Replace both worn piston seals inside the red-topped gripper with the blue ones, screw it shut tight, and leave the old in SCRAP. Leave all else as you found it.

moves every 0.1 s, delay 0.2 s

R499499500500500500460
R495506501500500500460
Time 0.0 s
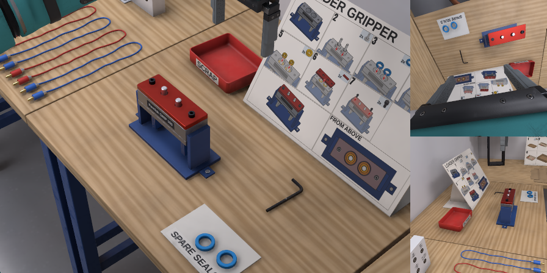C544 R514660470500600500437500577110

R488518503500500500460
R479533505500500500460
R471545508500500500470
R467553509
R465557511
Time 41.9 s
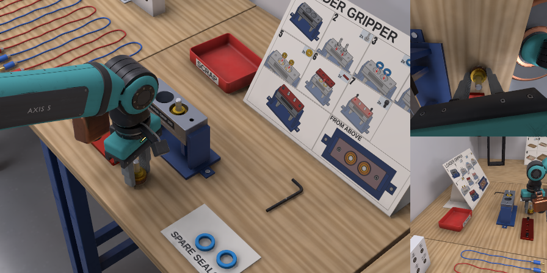C544 R465738464500600500442500419035

R499473500
R499471499
R499471499
R500469501
R503466508
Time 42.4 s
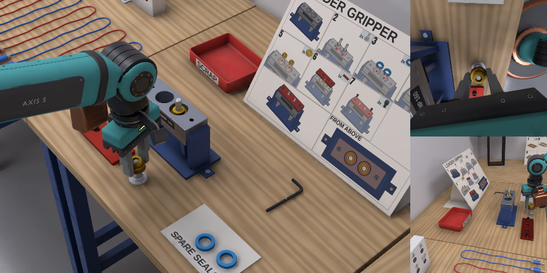C544 R465729464500600500442500419035

R508462518
R514459530
R519458540
R522458546
R523459549
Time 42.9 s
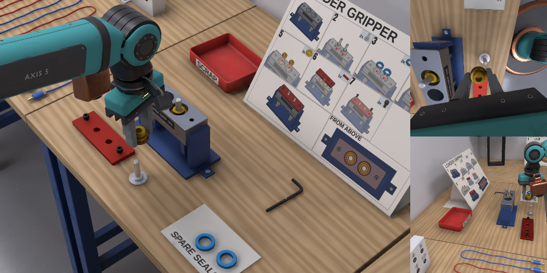C544 R469713472500600500442500419035

R524463551
R525469553
R526482556
R527494558
R527509558
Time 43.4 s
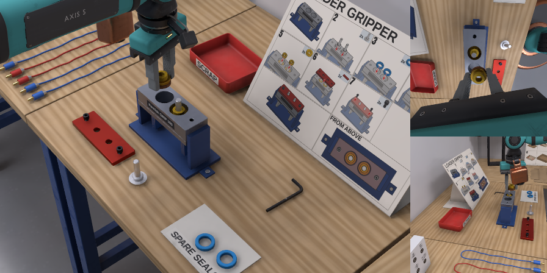C544 R479699492500600499441500419035

R527519557
R526526556
R525528555
R525529554
R525530554
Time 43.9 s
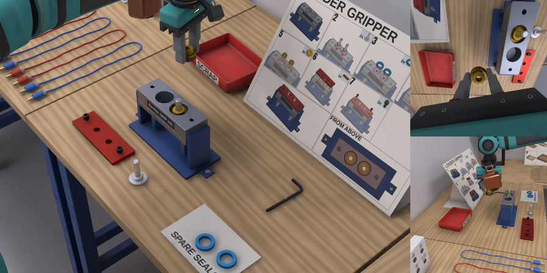C544 R490705518500600499441499419035

R525530553
R526529553
R525529552
R524528551
R520524544
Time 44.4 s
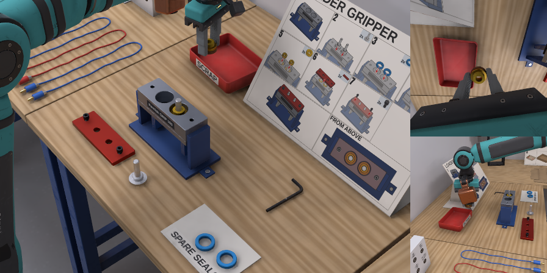C544 R501718541500600499441499419035

R516517533
R509509518
R504503507
hold
hold
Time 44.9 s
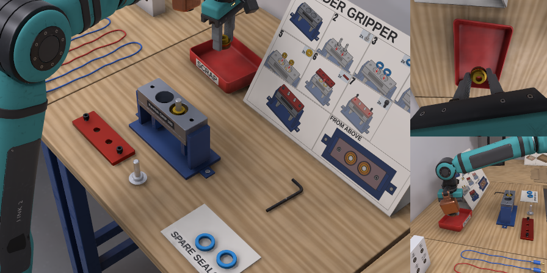C544 R509727557500600500442500419035

hold
hold
hold
R501498498
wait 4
R500508499
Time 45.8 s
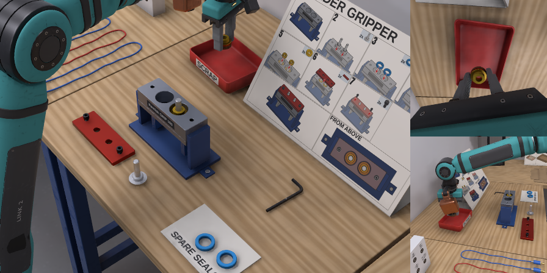C544 R509727557500600500442500419035

R500518499
R500526499
R500527499
R499522499
R499516499
R499508499
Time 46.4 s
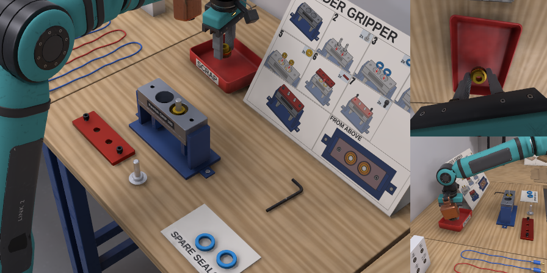C544 R509734557500600500442500419035

hold
R500499499
hold
hold
R500498499501500500511
hold
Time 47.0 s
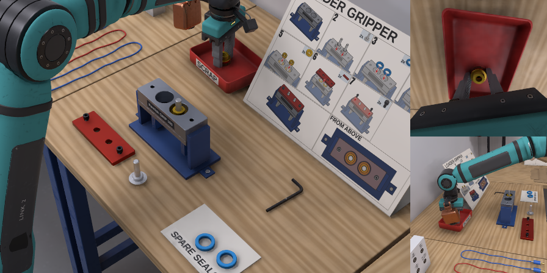C544 R509739557500600500442500419035

hold
R500499499500500500500
hold
hold
hold
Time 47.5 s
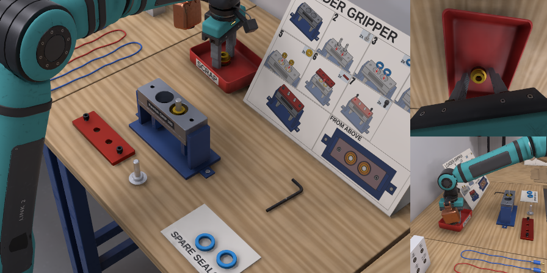C544 R509739557500600500442500419046

R500495499
R500492499
R500491499
hold
hold
hold
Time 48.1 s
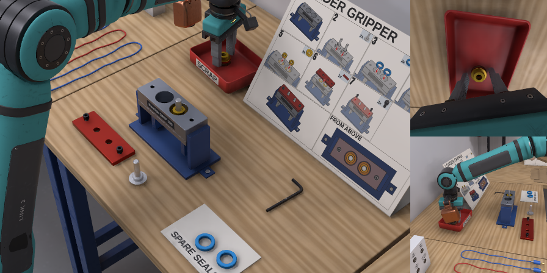C544 R509737557500600500442500419046

R500499499500500500460
R500499499500500500460
R500499499500500500460
R500499498500500500490
R500499498500500500490
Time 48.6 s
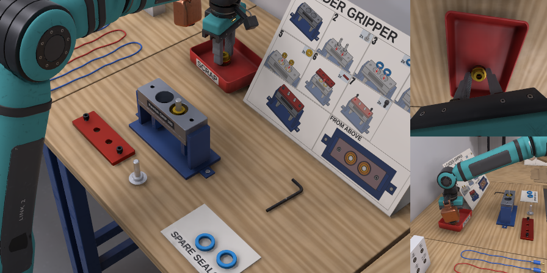C544 R509737557500600500442500419033

R500499498500500500490
R499499499
hold
hold
R500499499
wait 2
R500487499
R500475497
R500464486
R500463472
R501470454
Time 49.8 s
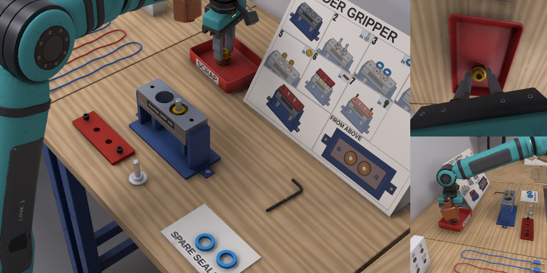C544 R509731556500600500442500419033

R500476443
R501482436
R501483434
R501484433
R500484434
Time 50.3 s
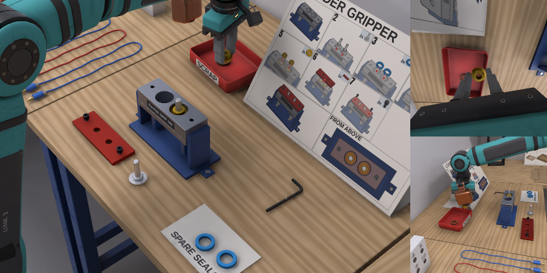C544 R510721533500600501442501419033

R500484434
R501484434
R501483434
R501483434
R500484434
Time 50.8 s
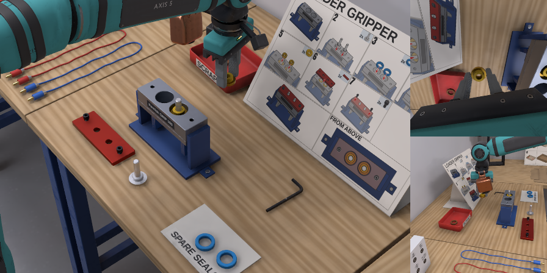C544 R510715508500600501442501419033

R500485434
R498490434
R496494433
R492501434
R489507435
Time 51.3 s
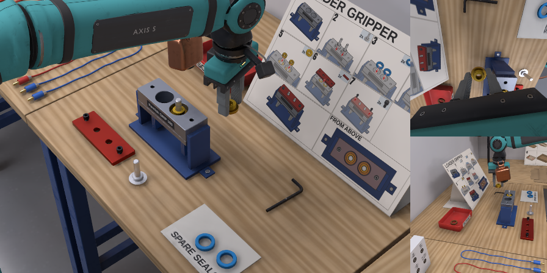C544 R510709477500600501442501419033

R485515437
R483521439
R481524440
R481526441
R481526442
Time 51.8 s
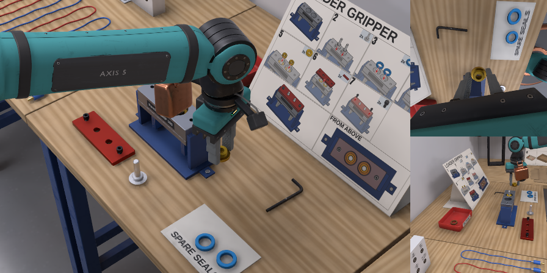C544 R505715453500600501442501419033

R482525445
R484521453
R488516463
R492509478
hold
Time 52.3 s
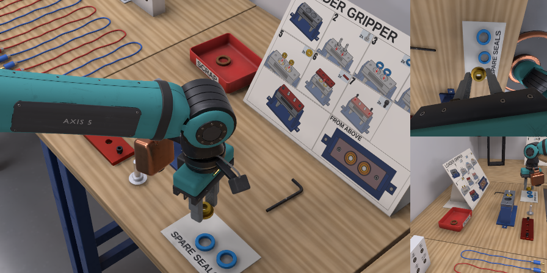C544 R497726428500600501442501419033

R499500497
hold
hold
hold
hold
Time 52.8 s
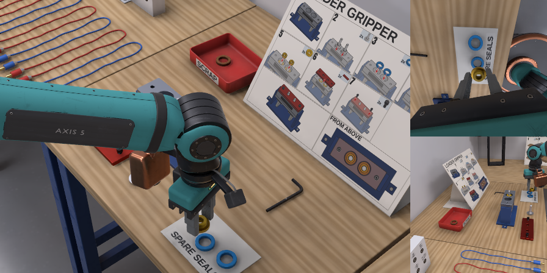C544 R496727426500600500442500419033

hold
hold
R499499500
hold
hold
R499499500
hold
hold
R499499500
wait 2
R503506497
R507514495
R507521495
R504522497
R500518499
R499512500
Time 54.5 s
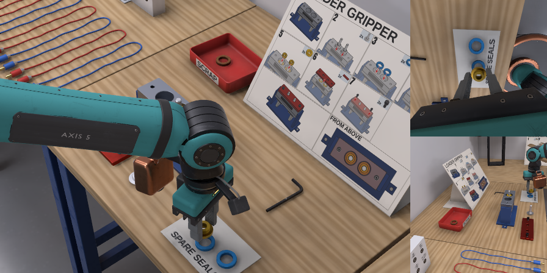C544 R498732425500600500442500419033

R499507500
R499502500
hold
hold
R499499500500500500513
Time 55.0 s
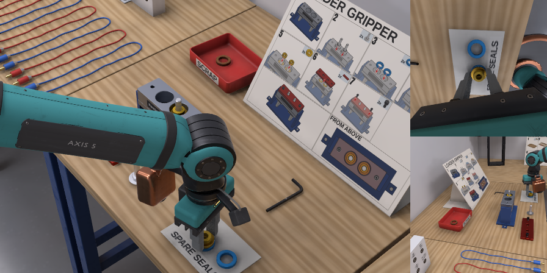C544 R498737425500600500442500419033

hold
hold
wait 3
R499504500
R499507500
R499507500
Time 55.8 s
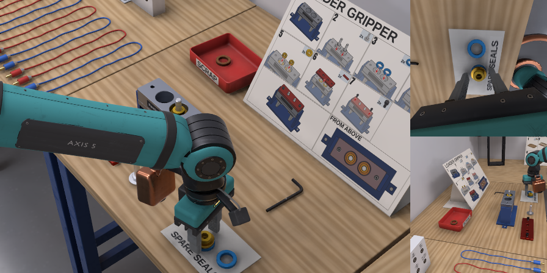C544 R498737425500600500442500419046

hold
hold
hold
R499499499500500500484
hold
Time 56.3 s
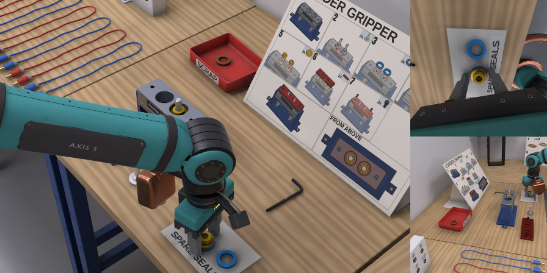C544 R498739425500600500442500419046

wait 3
R499499500500500500495
hold
hold
R499486501
R496474504
R486465516
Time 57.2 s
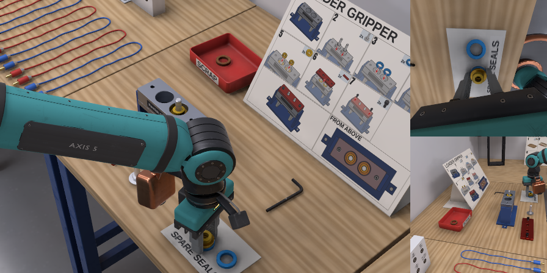C544 R498739425500600500442500419033

R474467529
R463472542
R458477548
R456482551
R455487552
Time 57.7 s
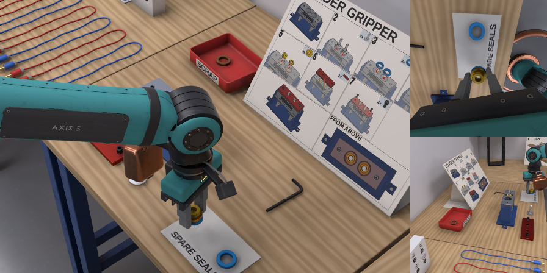C544 R491728433500600499441499419033

R455493552
R457498550
R463502543
R470504533
R482503520
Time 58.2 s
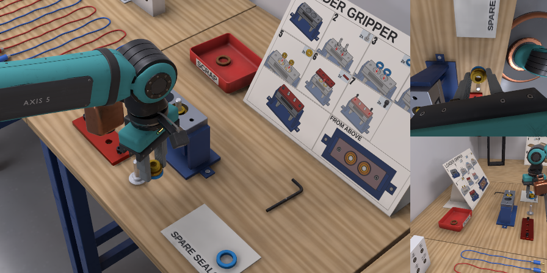C544 R471723457500600499441499419033

R491502509
hold
hold
hold
hold
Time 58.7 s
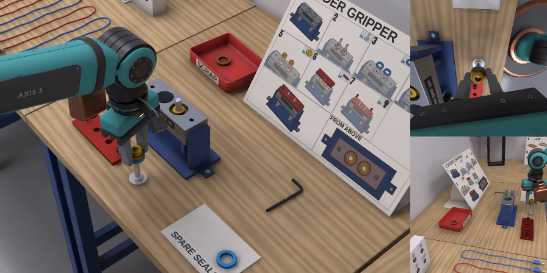C544 R465724464500600500442500419033

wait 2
R500504499
R500510499
R500513500
R499513500
R499510500
R499511499
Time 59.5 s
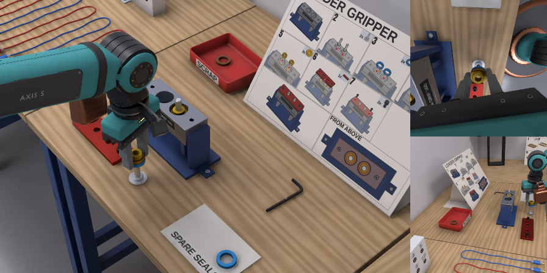C544 R465727464500600500442500419033

R499513499
R499516499
R500515500
R499513499
R499511499
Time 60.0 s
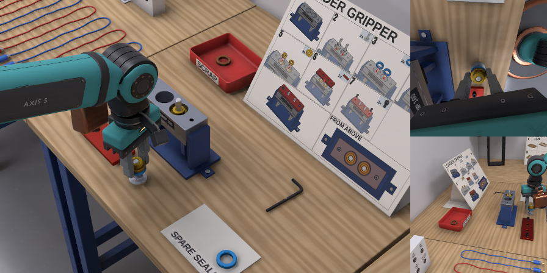C544 R465733464500600500442500419034

R499509499
hold
R500502500
hold
hold
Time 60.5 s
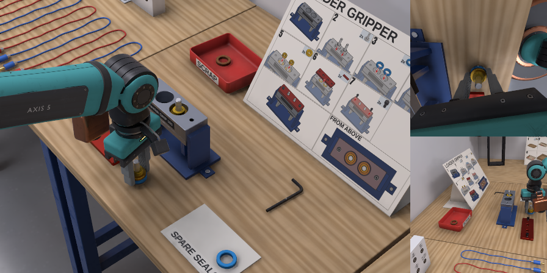C544 R465738464500600500442500419034

R499499500500500500512
hold
hold
R500499499
hold
hold
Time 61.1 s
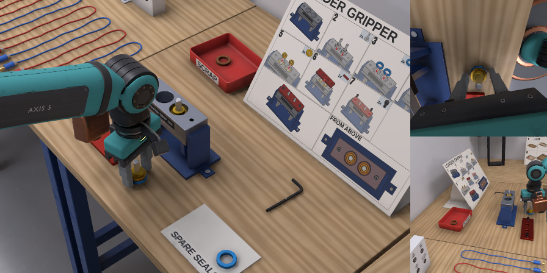C544 R465738464500600500442500419046

hold
R499493499
R499487499
R499482499
R500482499
R500487500
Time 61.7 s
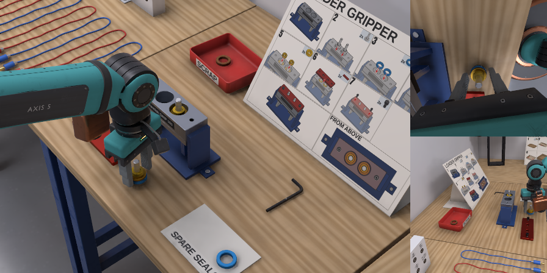C544 R465737464500600500442500419046

hold
hold
hold
R499499499500500500460
R499499499500500500460
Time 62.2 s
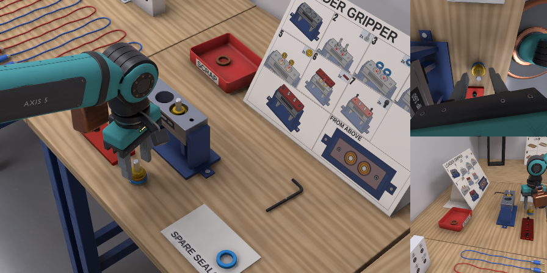C544 R465732464500600500442500419046

R499499499500500499462
hold
hold
hold
R500487500
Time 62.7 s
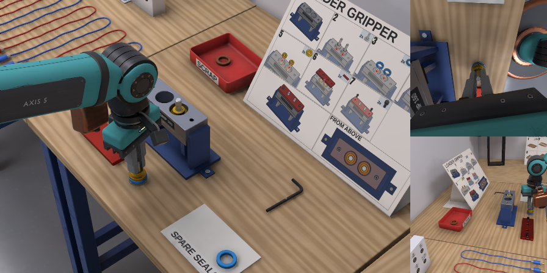C544 R465732464500600500442500419010

R501475502501501500500
R504460509501503500500
R507454517500505500500
R511449526500507500500
R513449531500509500500
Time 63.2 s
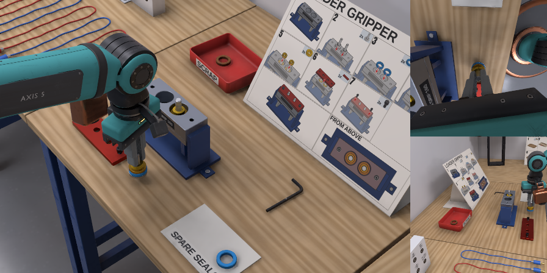C544 R466723465500600501440501420010

R514450534500510500500
R515453537500510500500
R517466542500510500500
R519481545501510500500
R517498541501509500500
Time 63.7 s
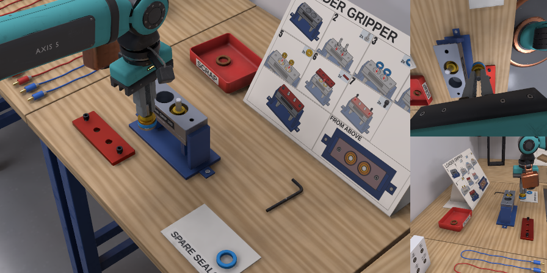C544 R471704478500600500431500428010

R513506531501507500500
R507507518
hold
hold
R499499499500500500500
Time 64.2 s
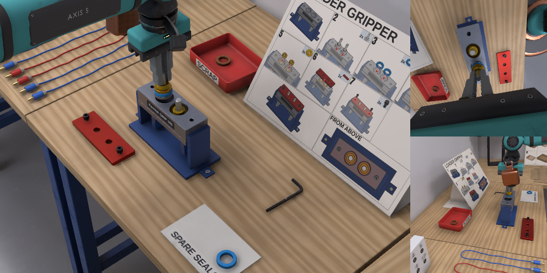C544 R478702494500600500422500437010

hold
hold
hold
hold
hold
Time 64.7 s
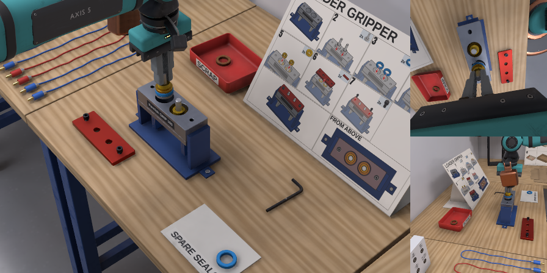C544 R478702494500600500422500437010

hold
R500502498
R500506498
R500509498
R499509499
R499508500
R499509499
R500510499
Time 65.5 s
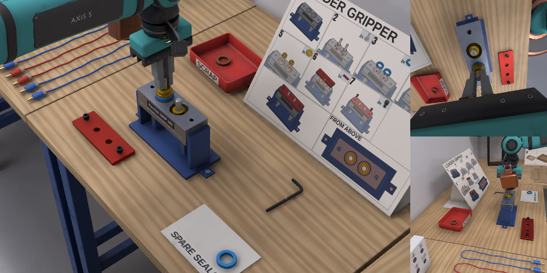C544 R478706494500600500422500437010

R500511499
R500511499
R499509499
R499506499
hold
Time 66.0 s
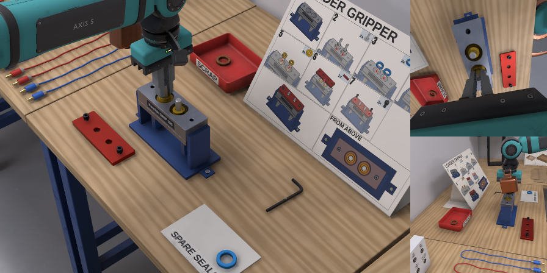C544 R478710494500600500422500437010

hold
hold
R500499499500500500526
hold
hold
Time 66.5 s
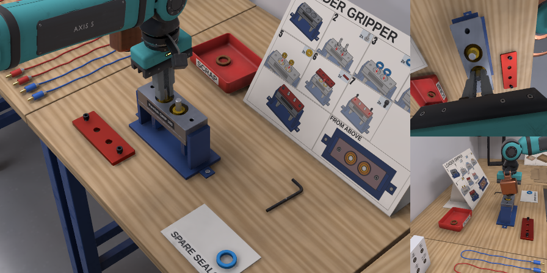C544 R478712494500600500422500437012

hold
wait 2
R506499491
R514499482
R519498475
R519498475
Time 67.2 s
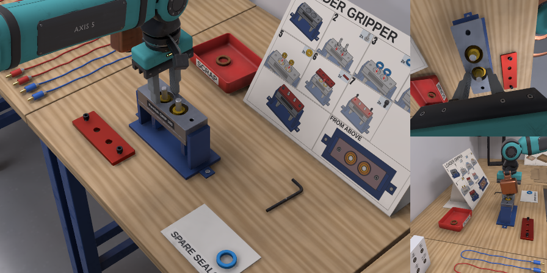C544 R479712493500600500423500437036

R513499482
hold
hold
hold
hold
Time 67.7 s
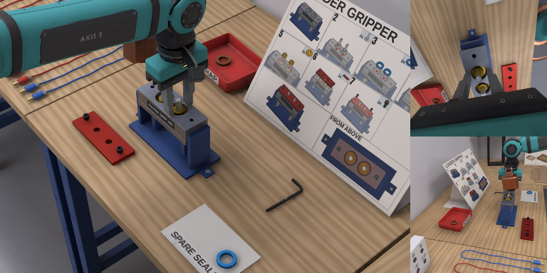C544 R485712485500600501422500437036

R499498500500500500464
hold
hold
hold
hold
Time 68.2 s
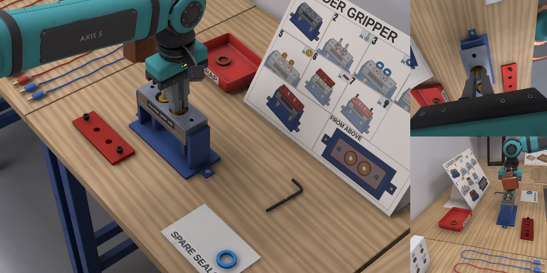C544 R485711485500600500422500437010

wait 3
R500490499
R500482499
R499473499
R497472498
R491472491499498500500
R482477481499496500500
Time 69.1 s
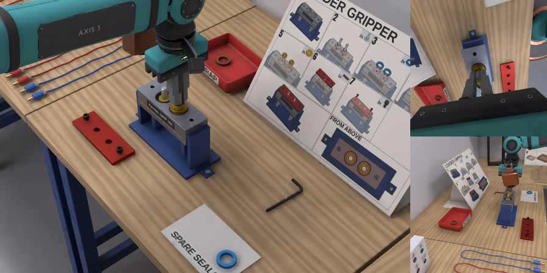C544 R485706485500600501422500437010

R471491470500493500500
R465508463500491500500
R466529465500489500500
R471544470500489500500
R476553476500489500500
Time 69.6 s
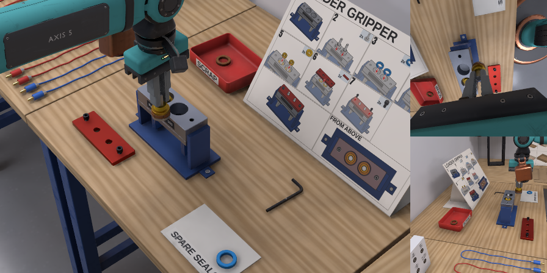C544 R474703473500600500429500429010

R479553478500490500500
R483545482500492500500
R486534486500494500500
R492519492
R496508496500498500500
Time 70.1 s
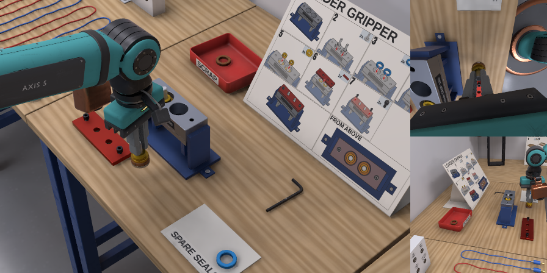C544 R466723465500600500439500421010

hold
hold
hold
R499505499
R499511499
R499515499
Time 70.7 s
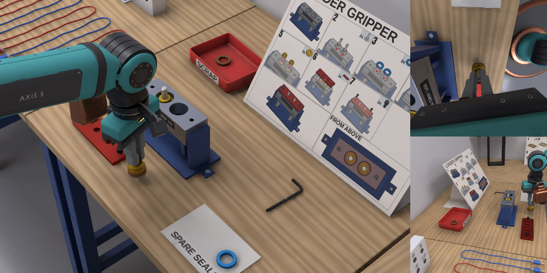C544 R465727464500600500441500419010

R499512500
hold
hold
hold
R500499499500500500538
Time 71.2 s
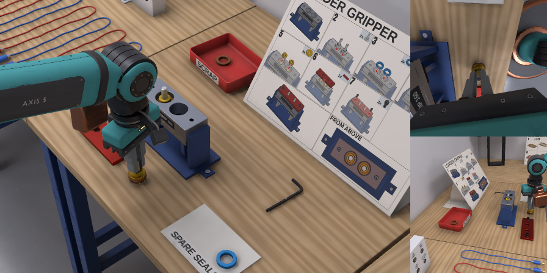C544 R465732464500600500441500419010

hold
hold
hold
hold
hold
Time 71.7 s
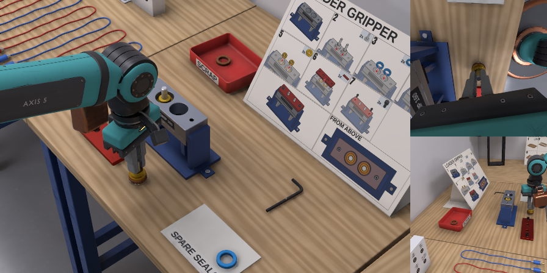C544 R465732464500600500441500419010

R499499500
hold
hold
hold
R499506499
R499512499
